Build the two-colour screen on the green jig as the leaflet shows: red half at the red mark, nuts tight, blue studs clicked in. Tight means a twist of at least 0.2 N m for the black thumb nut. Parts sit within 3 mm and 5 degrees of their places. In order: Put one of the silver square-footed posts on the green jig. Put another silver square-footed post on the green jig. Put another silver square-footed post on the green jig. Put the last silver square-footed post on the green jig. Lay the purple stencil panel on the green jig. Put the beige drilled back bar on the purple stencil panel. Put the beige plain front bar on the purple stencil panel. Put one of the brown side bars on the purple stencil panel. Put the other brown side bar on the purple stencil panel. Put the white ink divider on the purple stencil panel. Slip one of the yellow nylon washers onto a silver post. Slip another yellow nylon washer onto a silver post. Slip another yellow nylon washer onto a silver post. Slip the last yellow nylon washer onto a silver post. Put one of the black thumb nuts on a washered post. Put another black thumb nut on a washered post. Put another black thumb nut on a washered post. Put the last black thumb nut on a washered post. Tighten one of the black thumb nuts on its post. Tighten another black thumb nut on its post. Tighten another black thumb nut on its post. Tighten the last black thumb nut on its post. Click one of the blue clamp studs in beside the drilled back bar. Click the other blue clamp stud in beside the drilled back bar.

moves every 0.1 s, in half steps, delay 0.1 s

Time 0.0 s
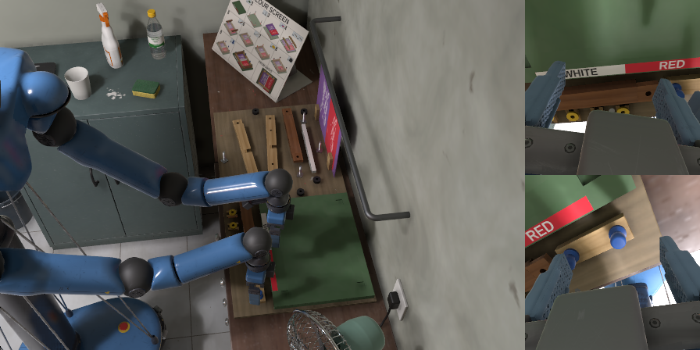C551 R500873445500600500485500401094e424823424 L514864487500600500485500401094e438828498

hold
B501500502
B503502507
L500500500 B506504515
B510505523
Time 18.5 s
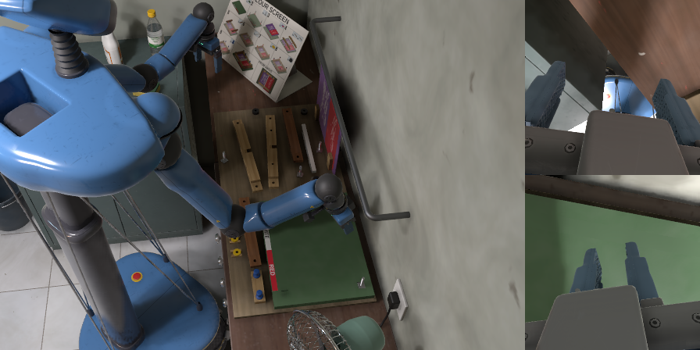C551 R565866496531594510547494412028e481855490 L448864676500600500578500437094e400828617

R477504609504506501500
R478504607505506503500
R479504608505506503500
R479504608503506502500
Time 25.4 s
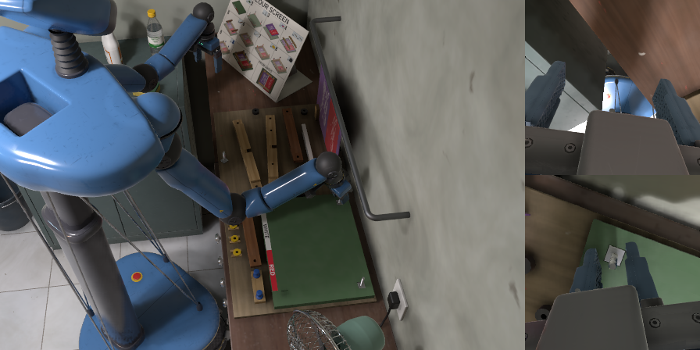C551 R566876529527594521561500421028e480855501 L448864676500600500578500437094e400828617

R500476500
R495456504
R472466519499500502500
R444486537498500503500
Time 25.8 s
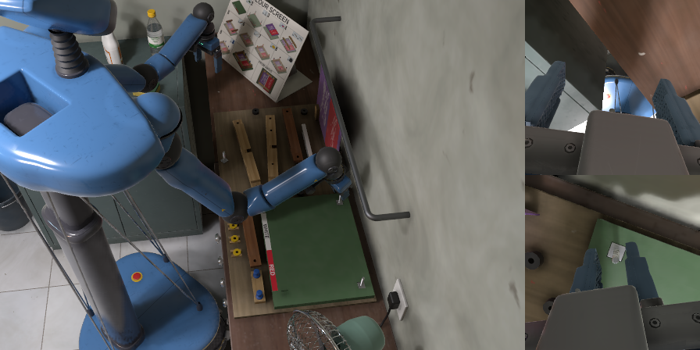C551 R565871530527594521561500421028e481854501 L448864676500600500578500437094e400828617

R428506549497502505500
R423520553495502507500
R423528553495502507500
R427528551495502507500
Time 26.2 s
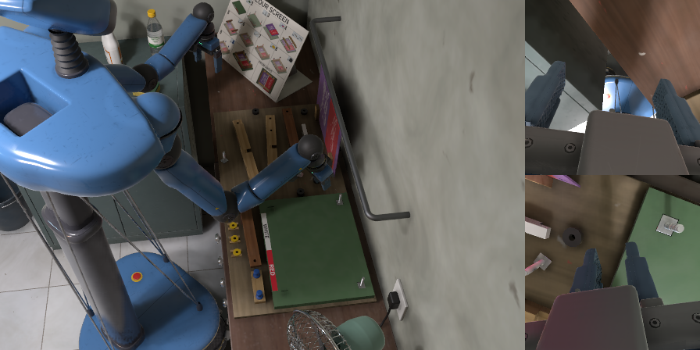C551 R549873541524596518560500420028e474858505 L448864677500600500578500437094e400828617

R442532540497502505500
R459538527499502504500
R478542514499500504500
R492540504
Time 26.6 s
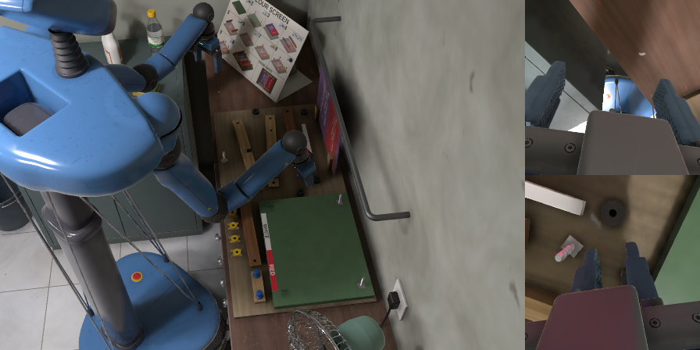C551 R538881549520597515559500419028e465861506 L448864677500600500578500437094e400828617

R500524500499500502500
R501508498
hold
hold
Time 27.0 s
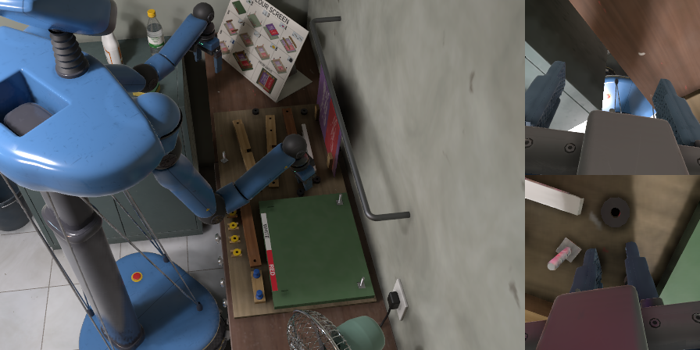C551 R538885549519597514559500419028e463862506 L448864676500600500578500437094e400828617

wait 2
R500496500 L500496500
R500486500e500488500 L500486500e500486500
R500472500e498472499 L500472500e500472500
R500460500e500460500 L498460499e500462500
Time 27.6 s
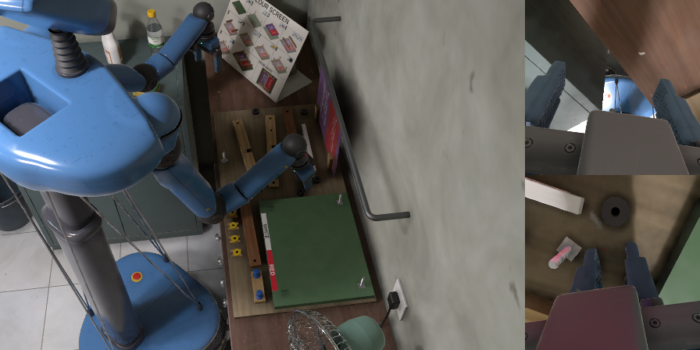C551 R538884549519597514559500419028e463861506 L448863677500600500578500437094e400827617

R498452499e502458501 L498450499e500458500
R498448499e503458502 L498448499e502456501
R500454500e502458501 L500454500e502458501
R500460500e500460500 L500460500e500460500
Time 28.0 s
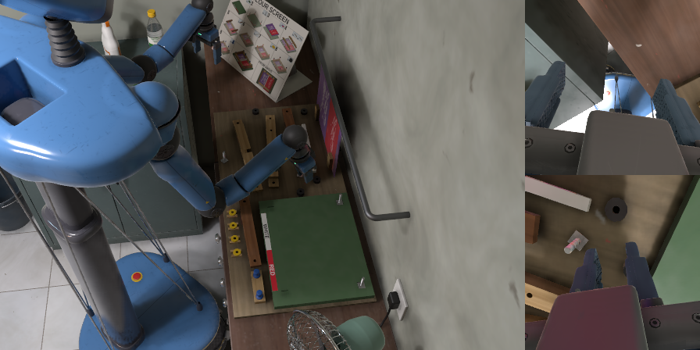C551 R538874549519597515559500419028e463852506 L448852676501600500578500437094e400818617

R500462500e500460500 L500462500e500460500
R500460500e500460500 L500462500e500460500
R500458500e500460500 L500458497e500460500
R498460499e498460499 L500458497e500460500
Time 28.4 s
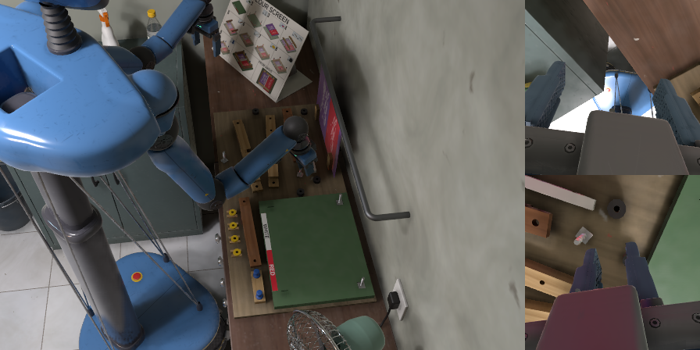C551 R538865549519597515559500419028e464843506 L448844677500600500578500437094e400809617

R498460499e498460499 L500460500e500460500
R500460500e500460500 L500460500e500460500
R500462500e500460500 L500462500e500460500
R500470500e495462497 L500472500e498464499
